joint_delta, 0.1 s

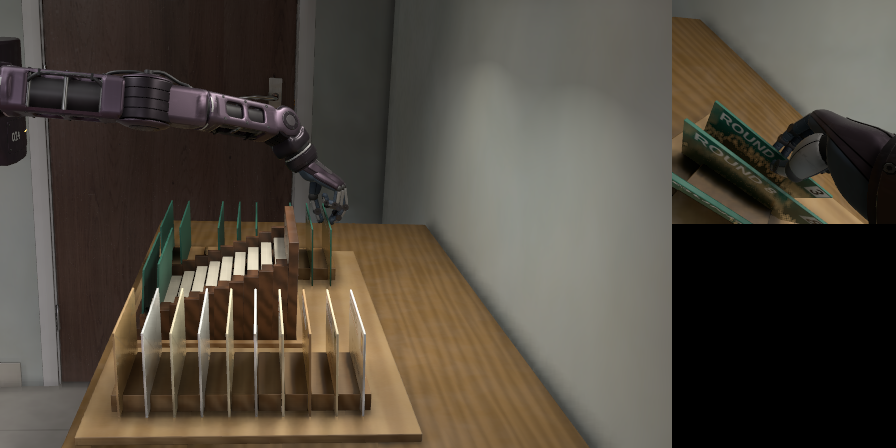R joints 89 7 -108 44 -105 49 -132, 703 -38 119, 0 0 -100, 100 0 0, 9, tips 12 28 105, 20 50 106, 5 49 106, -9 34 55, -18 32 50. Torso joints 652. Base. Camera 567 -1555 521, 10 96 -26, 100 -9 4

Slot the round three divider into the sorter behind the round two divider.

R495497499494498495500491t500505500i500494500m500494500r500500500l500500499 B500500500
